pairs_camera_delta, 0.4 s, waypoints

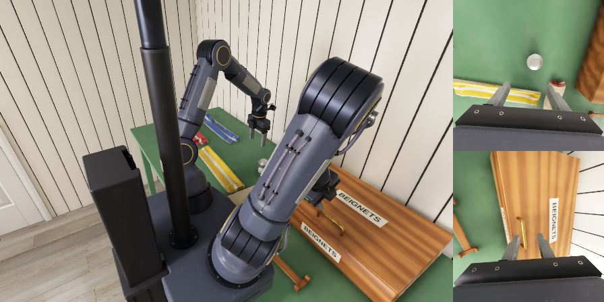R 322 163 800, 43 58 70, 73 -67 11, 37. L 147 -52 1171, 1 84 55, 53 46 -71, 75. Base. Camera 794, -1 -84 -55

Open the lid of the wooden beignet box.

R: position x=-2 y=-1 z=+1 rotation rx=-0.1 ry=+0.1 rz=-0.1 | L: position x=-2 y=-1 z=+2 rotation rx=-0.1 ry=+0.0 rz=+0.0 | base forward=+3 left=-6 turn_left=+0.0
